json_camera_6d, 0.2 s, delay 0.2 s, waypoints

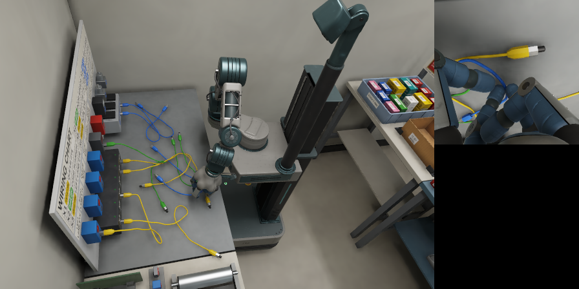R -73 200 1192, -34 63 70, -56 46 -69, 23, tips 0 -31 128, -24 0 98, 0 11 158, -16 0 161. Base. Camera 1916, 10 -63 -77
{"arm": {"position": [-0.073, 0.200, 1.192], "rotation": [0.754, 0.628, -0.191, -0.559, 0.462, -0.689], "gripper": 0.023, "thumb": [0.000, -0.031, 0.128], "index": [-0.024, 0.000, 0.098], "middle": [0.000, 0.011, 0.158], "ring": [-0.016, 0.000, 0.161]}, "base": [0.000, 0.000, 0.000]}

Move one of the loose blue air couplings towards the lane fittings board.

{"arm": {"position": [-0.058, 0.211, 1.193], "rotation": [0.824, 0.555, -0.113, -0.450, 0.520, -0.727], "gripper": 0.019, "thumb": [0.000, -0.031, 0.128], "index": [-0.023, 0.000, 0.098], "middle": [0.000, 0.007, 0.156], "ring": [-0.012, 0.000, 0.159]}, "base": [0.000, 0.000, 0.000]}
